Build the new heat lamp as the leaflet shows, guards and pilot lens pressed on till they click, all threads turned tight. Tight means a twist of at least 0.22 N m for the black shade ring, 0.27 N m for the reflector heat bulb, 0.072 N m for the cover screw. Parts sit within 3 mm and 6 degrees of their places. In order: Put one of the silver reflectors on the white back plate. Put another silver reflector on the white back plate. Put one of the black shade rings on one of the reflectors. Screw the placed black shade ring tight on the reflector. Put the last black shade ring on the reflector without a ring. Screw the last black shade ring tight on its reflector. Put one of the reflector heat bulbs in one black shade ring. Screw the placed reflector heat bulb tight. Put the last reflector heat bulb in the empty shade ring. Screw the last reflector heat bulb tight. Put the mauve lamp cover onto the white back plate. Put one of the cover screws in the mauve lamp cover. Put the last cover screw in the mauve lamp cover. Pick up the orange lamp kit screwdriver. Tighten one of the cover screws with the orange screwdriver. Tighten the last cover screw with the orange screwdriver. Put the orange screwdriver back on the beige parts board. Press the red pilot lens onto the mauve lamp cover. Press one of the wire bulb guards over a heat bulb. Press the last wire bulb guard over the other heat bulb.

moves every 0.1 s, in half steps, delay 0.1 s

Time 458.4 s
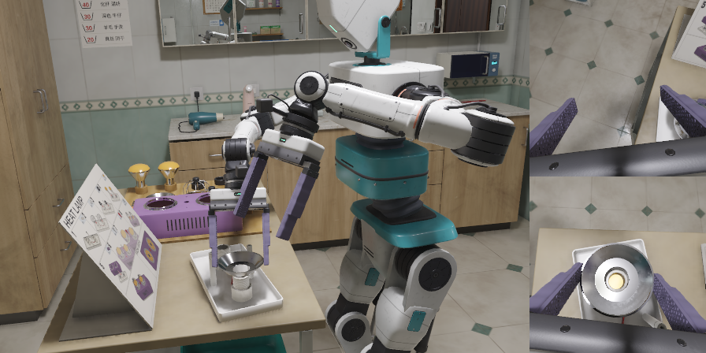C518 R478640510500588453400500498106e490578616 L491597465459587471442500582128e586556456

hold
R500500500
R500506500
R499518502
R501524502
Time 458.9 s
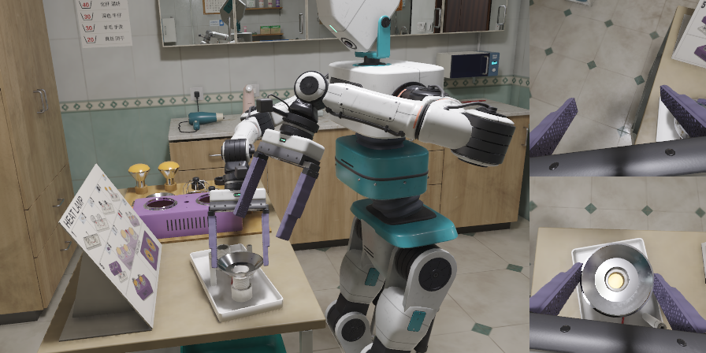C518 R478641510500588453400500499106e490579616 L491597465459587471442500582128e586556456

R502524501
R500524500
R500522500
R500522500
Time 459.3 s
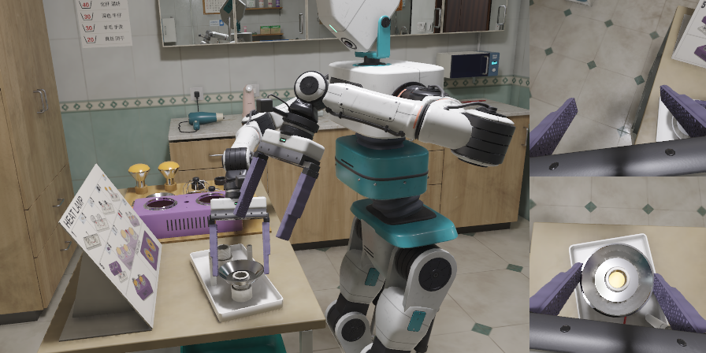C518 R478646510500588453400500499106e490581616 L491597465459587471442500582128e586556456

R500522500
R500516500
R500508500
R500502500
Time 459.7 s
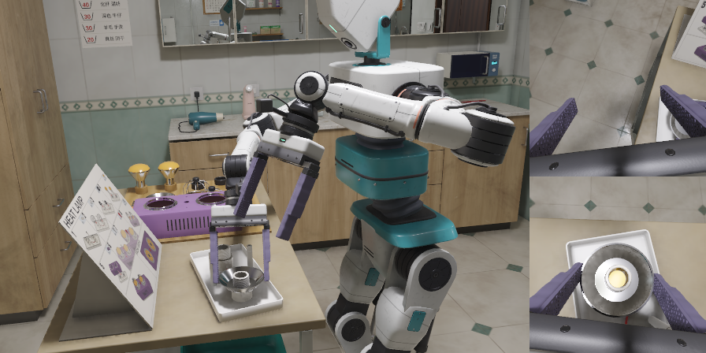C518 R478650510500588453400500499106e491584615 L491597465459587471442500582128e586556456

hold
hold
R500500500500500500516
hold
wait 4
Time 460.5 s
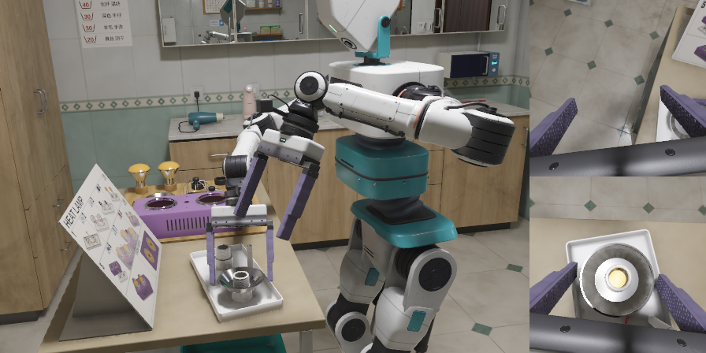C518 R478650510500588453400500499122e491584615 L491597465459587471442500582128e586556456

R499488502
R499466504
R498446506
R497438510
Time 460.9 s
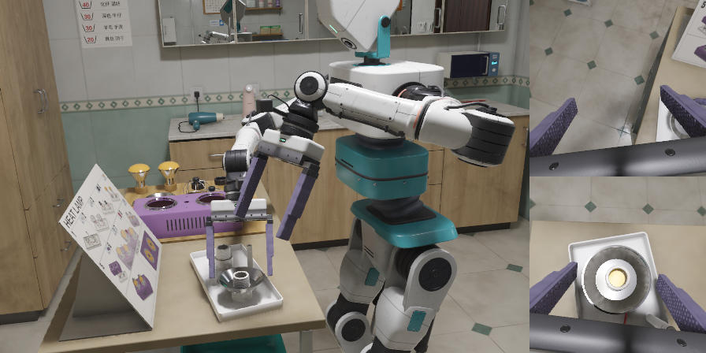C518 R478643511500588453400500499122e490580617 L491597465459587471442500582128e586556456

R481440518500508500500
R453448529501522498500
R434454544501532498500
R430458560500534500500
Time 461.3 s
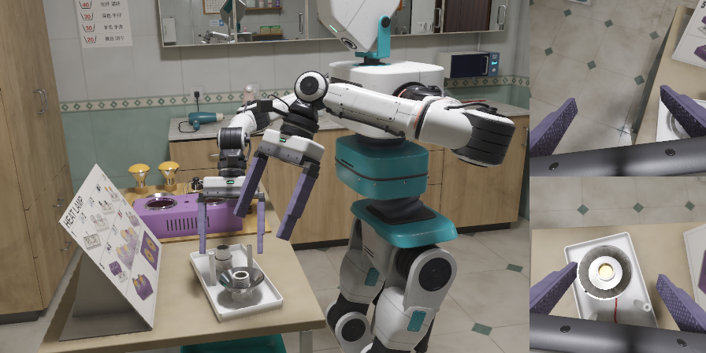C518 R469631517494588454401500513122e485574623 L491597465459587471442500582128e586556456

R435462574500532500500
R443464580500532500500
R451468584500530500500
R454472587500528500500
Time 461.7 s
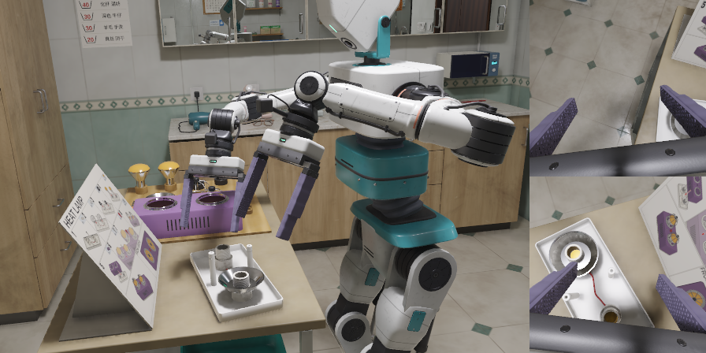C518 R456623535482588456407500537122e480570638 L491597465459587471442500582128e586556456

R457476592501526498500
R460478595502526499500
R464480596502524501500
R464484596500524500500
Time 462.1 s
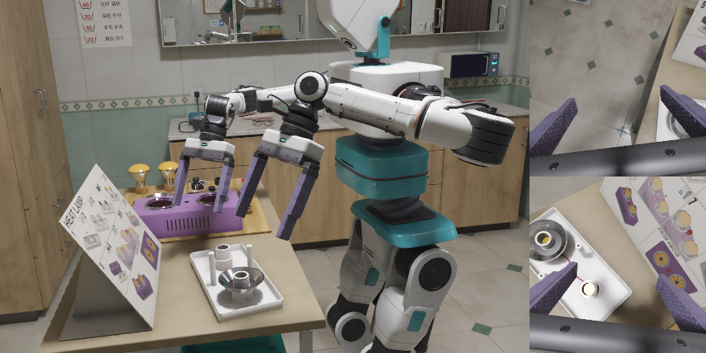C518 R447618556474588460417500555122e479568656 L491597465459587471442500582128e586556456

R465488598501524498500
R467490599502524499500
R470492597502522501500
R470494597500522500500
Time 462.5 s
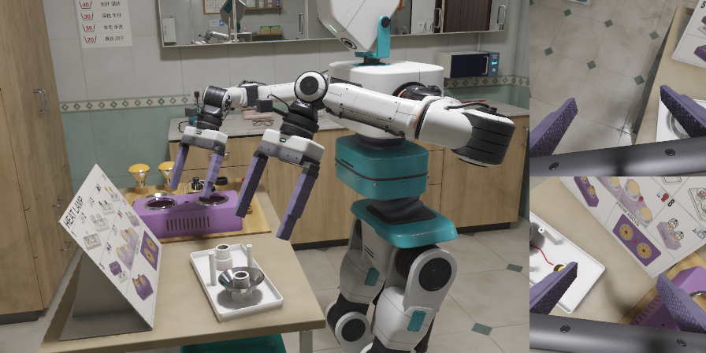C518 R440615578467588466428500569122e482567672 L491597465459587471442500582128e586556456

R471500600501522498500
R471502602501522498500
R469504599502522501500
R469506599502522501500
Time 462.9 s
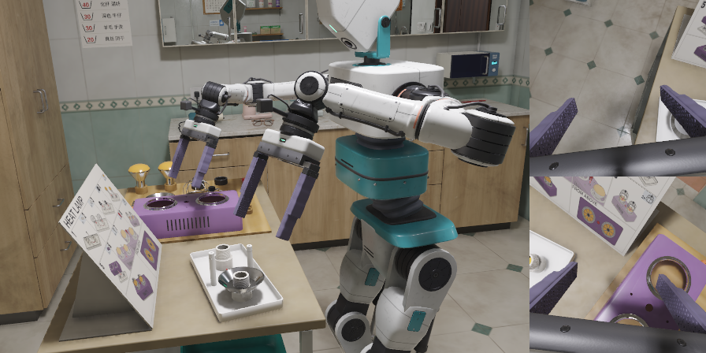C518 R433616600462588472441500581122e488567687 L491597465459587471442500582128e586556456

R469510599501522498500
R469514599500522500500e534496551
R469518599502522501500e533494546
R470520597502522501500
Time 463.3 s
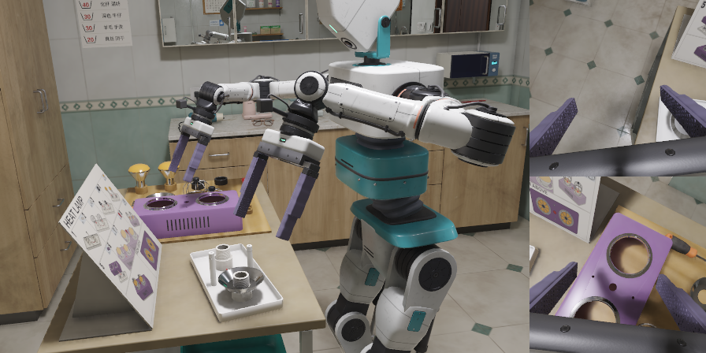C518 R427618620458588478453500589122e494566696 L491597465459587471442500582128e586556456

R466522596500522500500
R466528596500522500500
R466532595500522500500
R465536592500522500500
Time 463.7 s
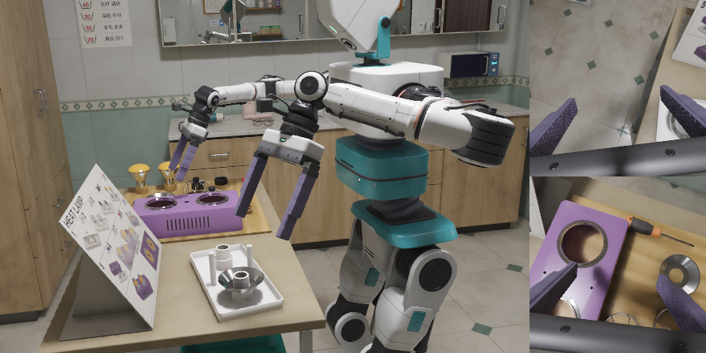C518 R420624641456588485469501595122e501567705 L491597465459587471442500582128e586556456

R464540590502522501500
R463544585502520501500
R462548581500520500500
R463552577500522500500
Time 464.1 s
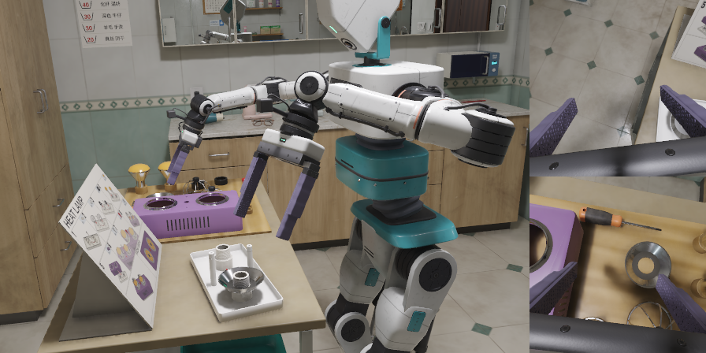C518 R411634663454589493487501599122e505570708 L491597465459587471442500582128e586556456

R466546563502518501500e494508492
R473536547501514502500e492506492
R484522527e493506494
R495510511500502500500e497504497
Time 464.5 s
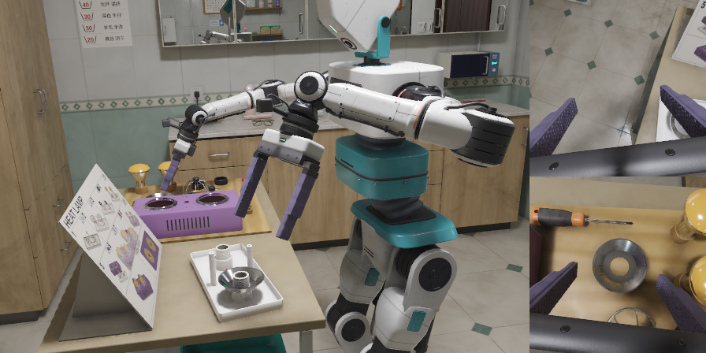C518 R405643674453588498497500600122e504571706 L491597465459587471442500582128e586556456

Re500500500
hold
hold
R490518499502502501500
R478536496501502502500
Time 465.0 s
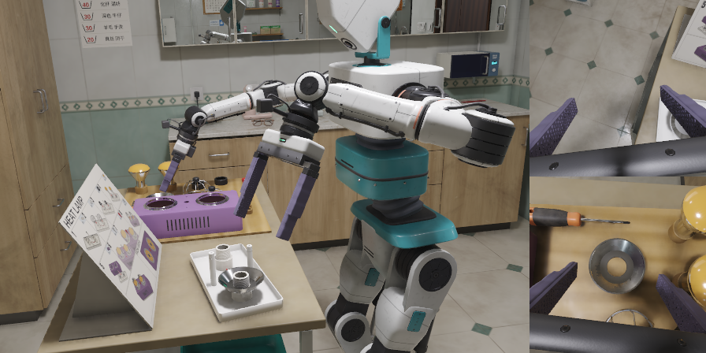C518 R404643674453588499498500600122e503572705 L491597465459587471442500582128e586556456

R474546495
R477544500
R484536500
R488524499
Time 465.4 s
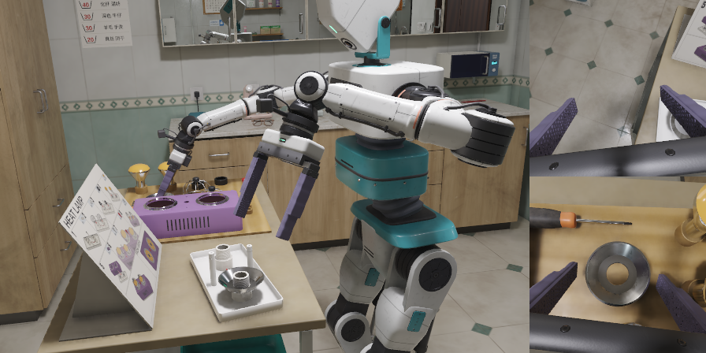C518 R399653674453588499498500600122e499576700 L491597465459587471442500582128e586556456

R492518500
R492514500
R496508501
R498502499
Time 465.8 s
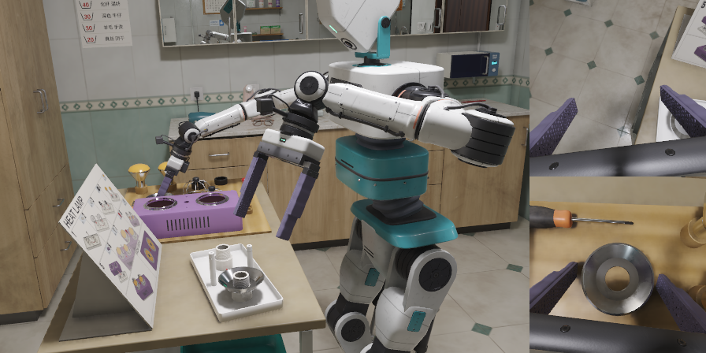C518 R397657674453588499498500600122e498578698 L491597465459587471442500582128e586556456

hold
R500500500500500500481
hold
hold
hold
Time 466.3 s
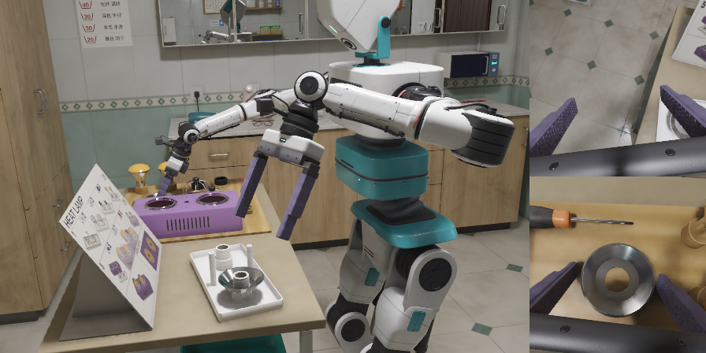C518 R397657673453588499498500600106e498578698 L491597465459587471442500582128e586556456

hold
hold
R500478500
R501456498
R503446490500498500500
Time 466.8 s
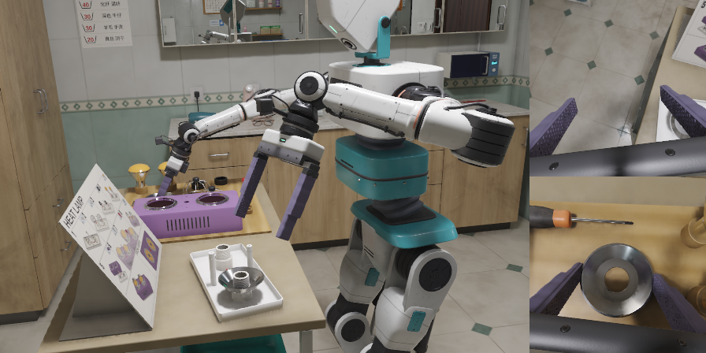C518 R397655673453588499498500600105e498577698 L491597465459587471442500582128e586556456

R510444478500494500500
R518434457500490500500
R526428441500486500500
R534432426500484500500
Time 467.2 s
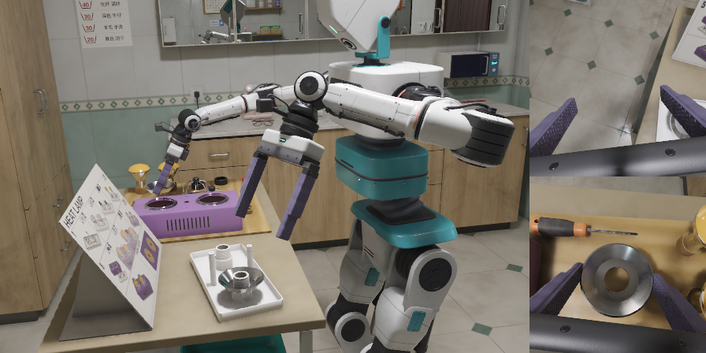C518 R399642668452588497494500600105e499573701 L491597465459587471442500582128e586556456

R538438421501484498500
R541446418499484498500e493480496
R542456412498482499500e491482494
R545466409500482500500
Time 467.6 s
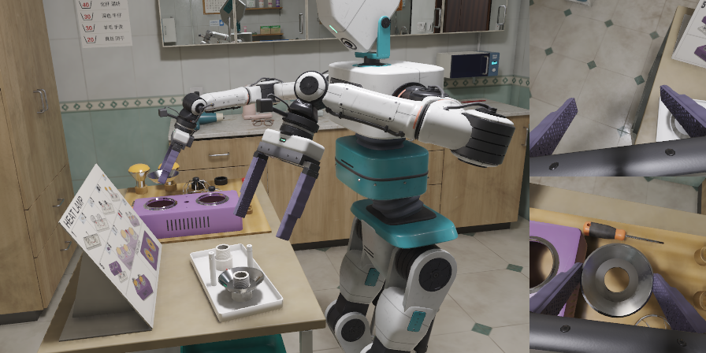C518 R409627649453588491480500598105e499567702 L491597465459587471442500582128e586556456

R548472407501482498500
R550478406501482498500
R550486406498484499500
R551494404498484499500
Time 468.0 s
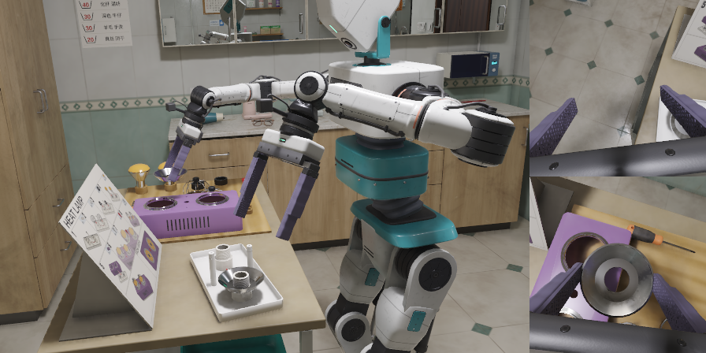C518 R420621628455588485467499594105e495567697 L491597465460587471442500582128e586556456

R551498404500484500500
R552504406500482500500e474500460
R552508406498482499500
R552512406499484498500
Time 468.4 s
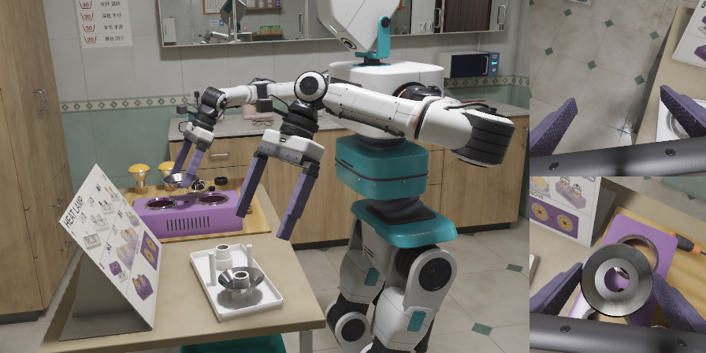C518 R430621609457588480457499590105e491568691 L491597465460587471442500582128e586556456

R552516406501484498500
R550520406500482500500
R552522406498482499500
R552526408498482499500
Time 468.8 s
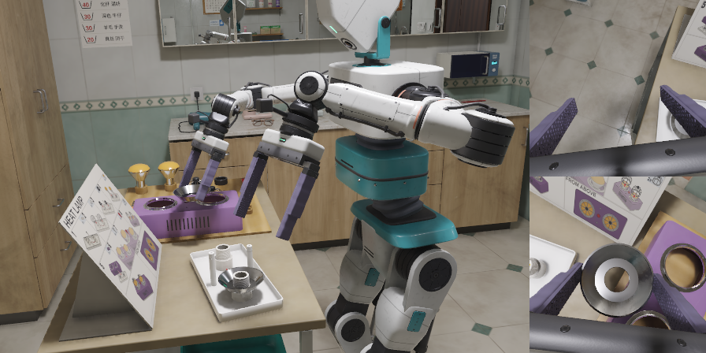C518 R443625586461588474444500583105e484571675 L491597465459587471442500582128e586556456

R549528410500482500500e483512431
R549530410500482500500e487514432
R549532410498482501500e491518431
R548536414498480499500
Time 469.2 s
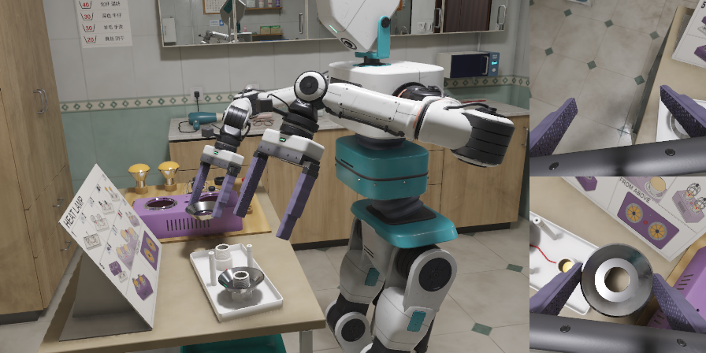C518 R454631565465588469433500575105e481575660 L491597465459587471442500582128e586556456

R543534418500480500500
R534528435500482500500
R525520453498486499500
R513512476
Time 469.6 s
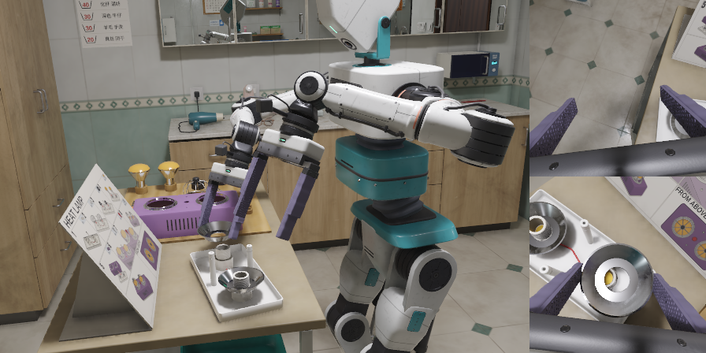C518 R462638550469588465424500565105e481578649 L491597465460587471442500582128e586556456

hold
hold
hold
hold
R501512502499498502500
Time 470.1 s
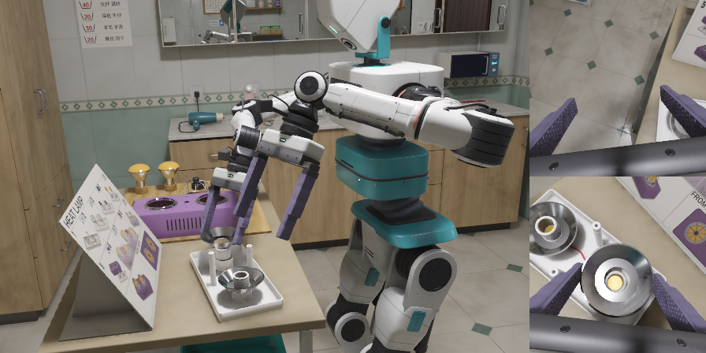C518 R463639547470588463423500563105e481579647 L491597465459587471442500582128e586556456

R503524503
R503526503502500501500
R501524502
R502524501
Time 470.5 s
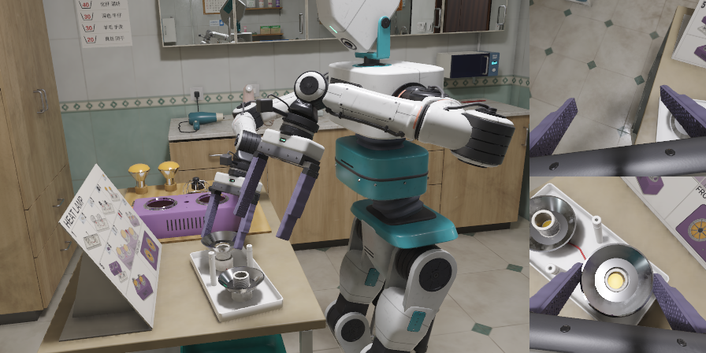C518 R464643548470588463422499563105e482581648 L491597465459587471442500582128e586556456

R500524500
R500524500
R500522500
hold
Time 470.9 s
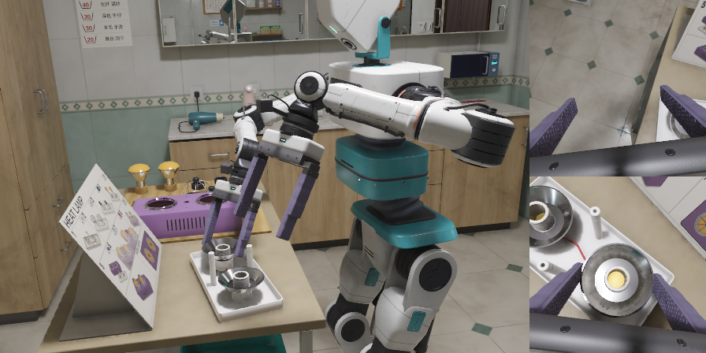C518 R464649548470588464422499563105e483584647 L491597465459587471442500582128e586556456

R500502500
hold
hold
hold
R500500500500500500517
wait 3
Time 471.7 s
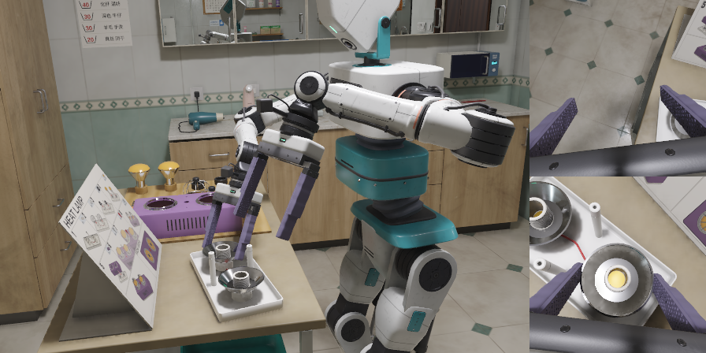C518 R464650548470588464422499563107e483584647 L491597465459587471442500582128e586556456

hold
hold
R500496500
R501478502
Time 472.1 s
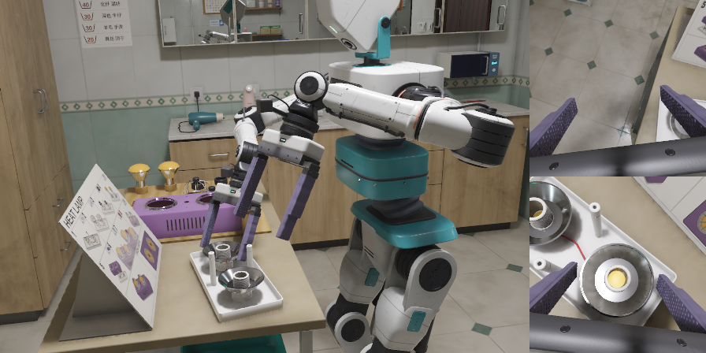C518 R464650548470588464422499563122e483584647 L491597465459587471442500582128e586556456

R505456505
R506440508
R504438518500504500460
R495452548500516500460e493470533
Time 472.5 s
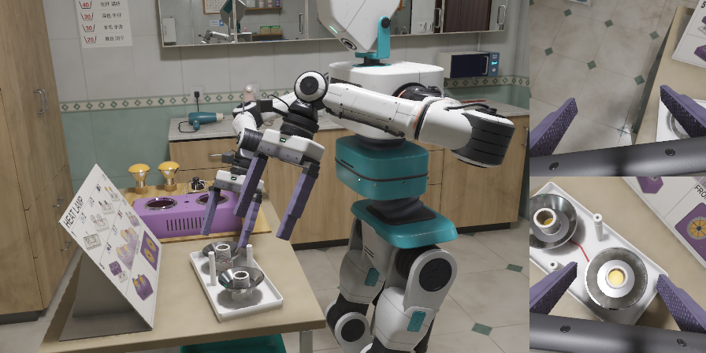C518 R465640549469588463422499563122e482581649 L491597465459587471442500582128e586556456

R488468582500528500460
R484476599500534500460
R485478604500536500471
R487480604501536498500
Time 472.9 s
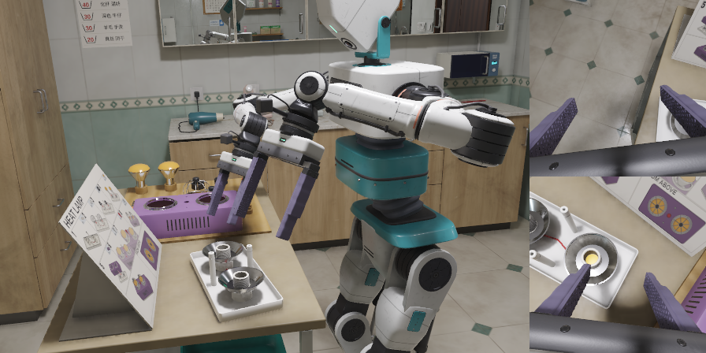C518 R462632570461587471440500580082e482576664 L491597465459587471442500582128e586556456

R487482604501536498500
R486484606502536499500
R488488607502534499500e523486570
R490490607500534500500e528484572
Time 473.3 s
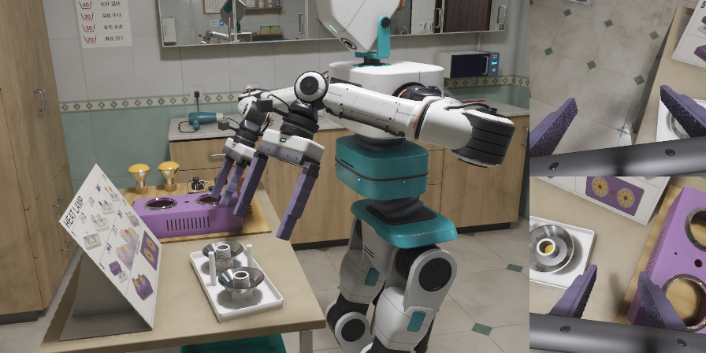C518 R459628594456588483464500593064e486573680 L491597465459587471442500582128e586556456

R490490607500536500500
R490492607502536499500
R492498608502534499500
R492500608500532500500
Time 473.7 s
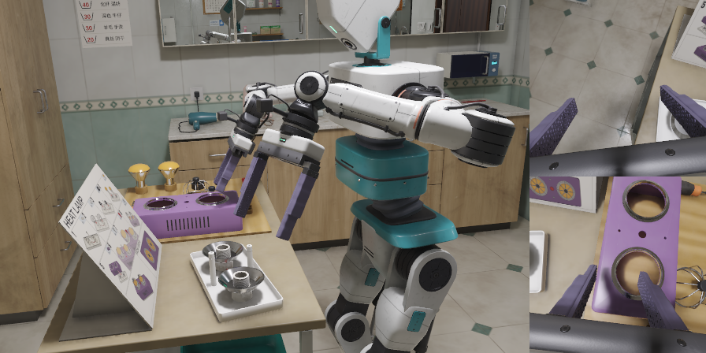C518 R457626618453588495490500599064e495571696 L491597465459587471442500582128e586556456

R492500608500532500500
R494504608502534499500
R494506606502532499500
R494508606500532500500
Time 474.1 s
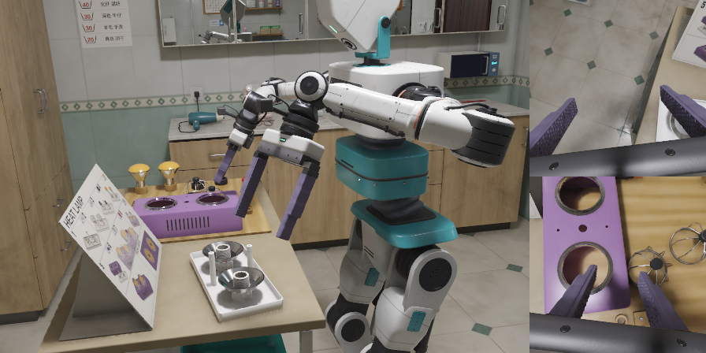C518 R456627639453588505512500599064e504569707 L491597465459587471442500582128e586556456

R496512607500532500500
R496514607500530500500
R495514604502530501500
R497516605502530501500
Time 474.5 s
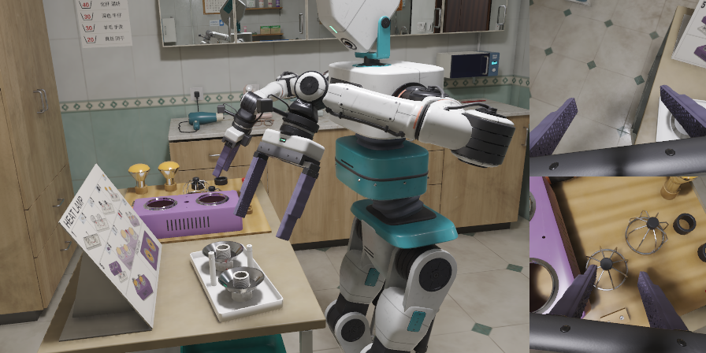C518 R455630665456588517538501593064e521565719 L491597465459587471442500582128e586556456

R497520605500528500500
R497522603500528500500
R499524603501528498500
R500526601500526500500
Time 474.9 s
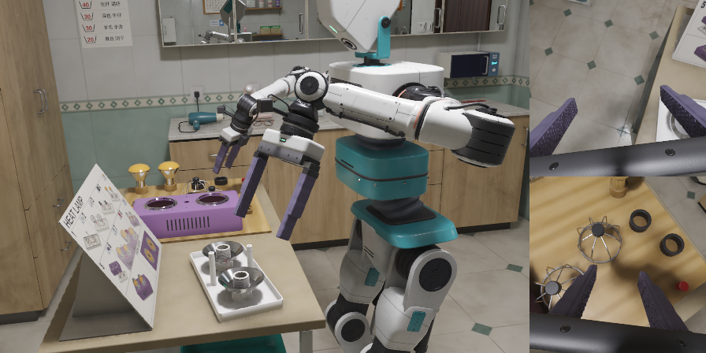C518 R454634686460588525555501584064e529561723 L491597465459587471442500582128e586556456

R500526601500526500500
R500528599500524500500
R498528591500522500500
R499522572502518501500
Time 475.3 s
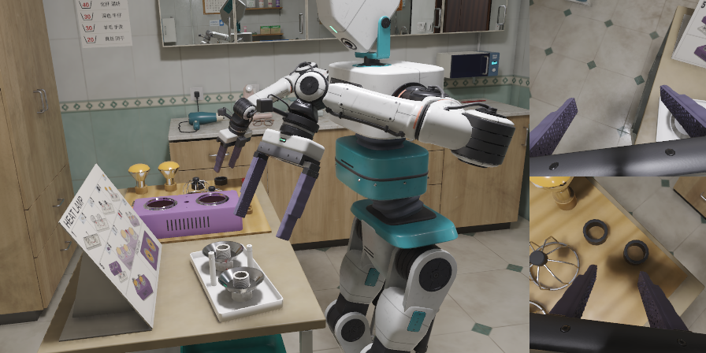C518 R454641710467589533571501570064e537558725 L491597465459587471442500582128e586556456

R501516552502514501500
R501508527
hold
hold
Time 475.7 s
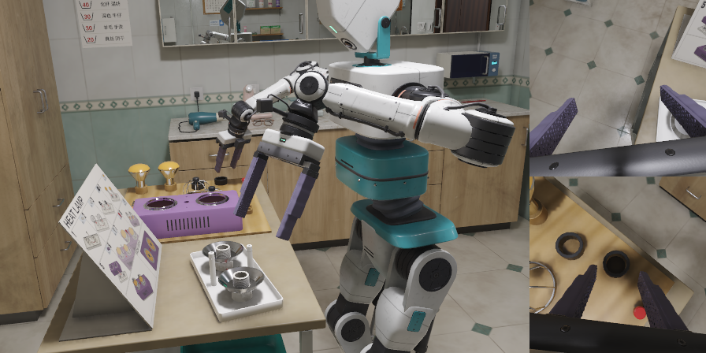C518 R454643717469588535575500566064e538557726 L491597465459587471442500582128e586556456

hold
R490518506
R480538513
R479546515
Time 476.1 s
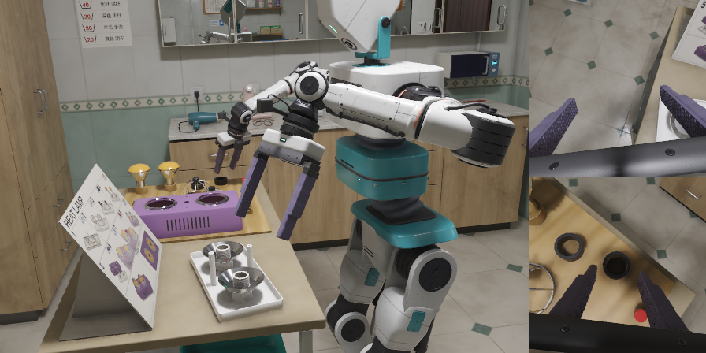C518 R452647719469588535575500566064e535559725 L491597465459587471442500582128e586556456

R481544516
R488536513
R491526510
R494518509
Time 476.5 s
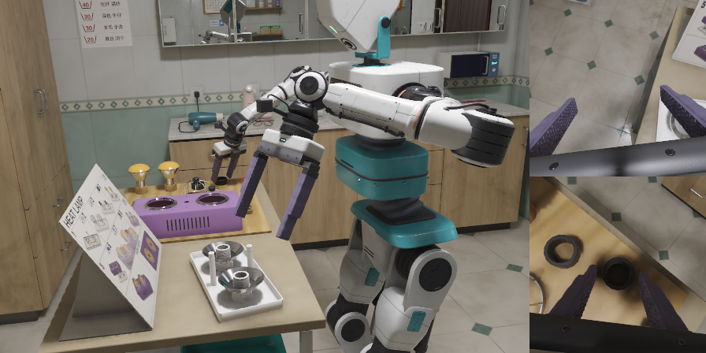C518 R449655721469588535575500566064e532561724 L491597465459587471442500582128e586556456

R495512505
R498506501
R500502500
hold
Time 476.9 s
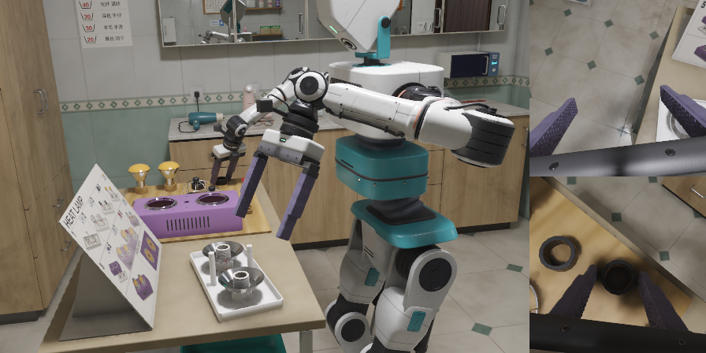C518 R448657722469588535575500566064e531562724 L491597465459587471442500582128e586556456

R500500500500500500460
R500500500500500500460
R500500500500500500460
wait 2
R500500500500500500460
R500500500500500500490
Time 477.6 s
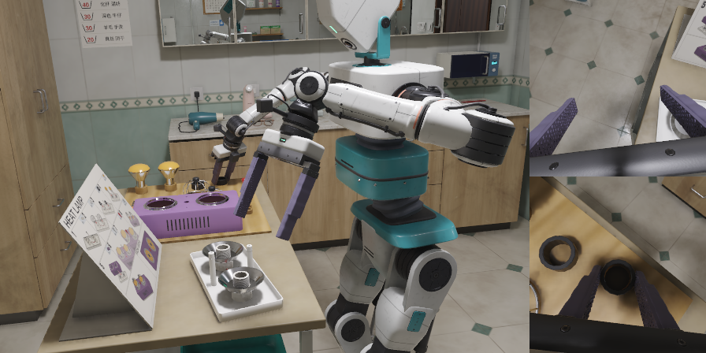C518 R448657722469588535575500566051e531562724 L491597465459587471442500582128e586556456

R500500500500500500490
R500500500500500500490
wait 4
R500478500
R501458498
R501452482500496500500
R503458459500490500500
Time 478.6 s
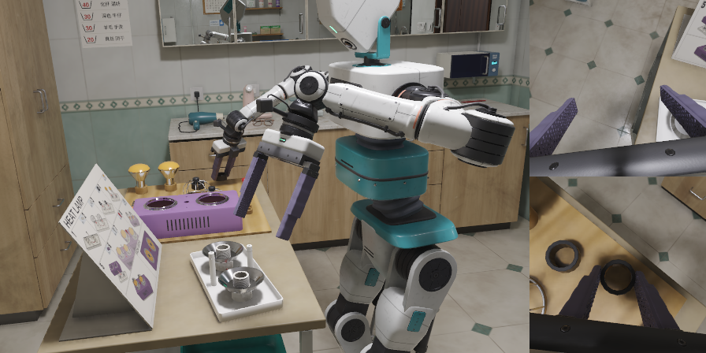C518 R448650721468588535574500567051e533560724 L491597465459587471442500582128e586556456

R504460433500484500500
R505460410500480500500
R506462402500478500500
R507466398501476498500
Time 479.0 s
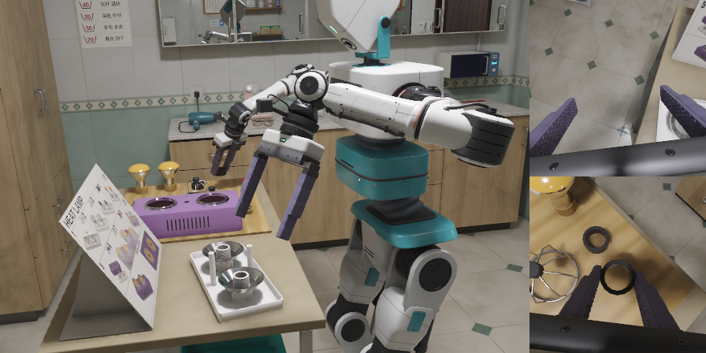C518 R450641703463588530564500577051e533560724 L491597465459587471442500582128e586556456

R507468398499476498500
R507468398498476499500
R507472396500476500500
R508476394500476500500
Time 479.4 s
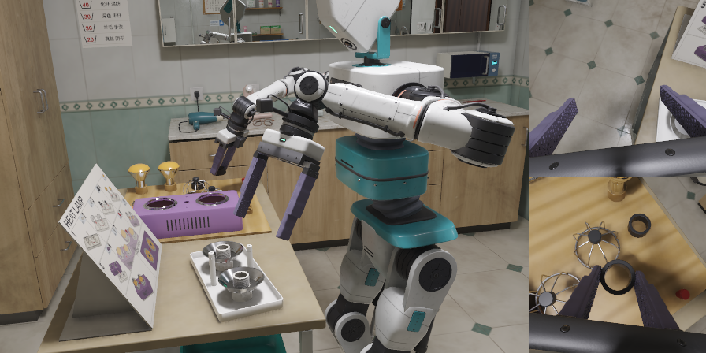C518 R451634683459588524551500586051e529562723 L491597465459587471442500582128e586556456

R506476394500474500500
R505478396500474500500e444518468
R508482394498474499500
R508484392498474499500
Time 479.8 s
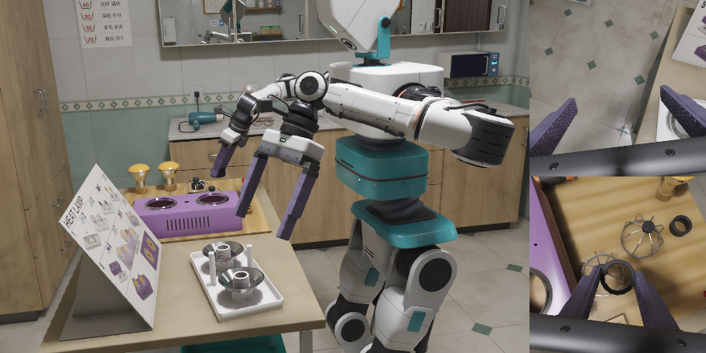C518 R453629656455588514530500595051e514568715 L491597465460587471442500582128e586557456

R508488392500474500500
R508488392500474500500
R508490392500472500500
R508494392500472500500
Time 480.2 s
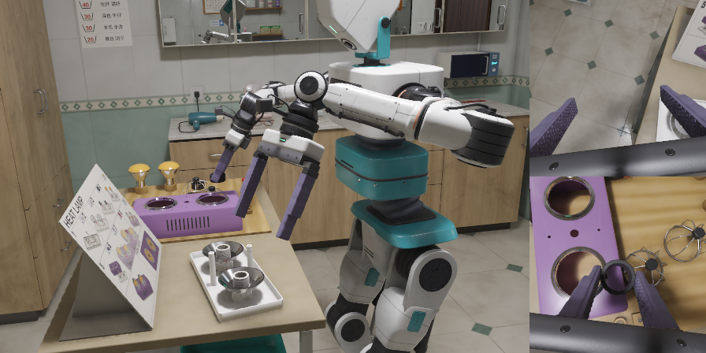C518 R455626632453588505510500599051e500574702 L491597465459587471442500582128e586557456

R508500392498472499500e450512433
R509502391498472499500
R509502391498472499500
R511506391499472502500
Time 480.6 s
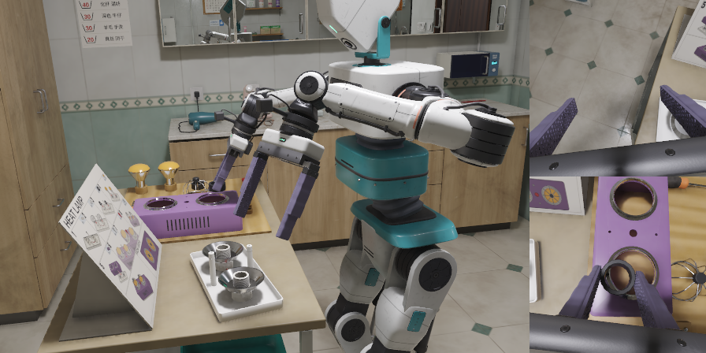C518 R457626608454588495489500599051e489577686 L491597465459587471442500582128e586556456

R511510391499470502500
R510512393498470499500
R512516393498470499500
R512520393498468501500e484504427
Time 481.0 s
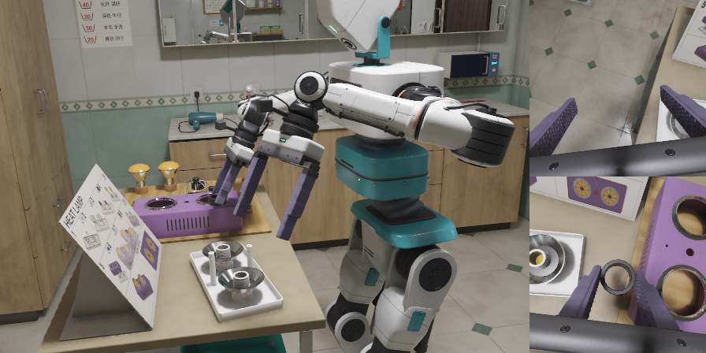C518 R459629584456588485467500594051e484580668 L491597465460587471442501582128e586556456

R514524394498468501500
R513526396498468499500
R512530400498470499500
R513532406498472499500
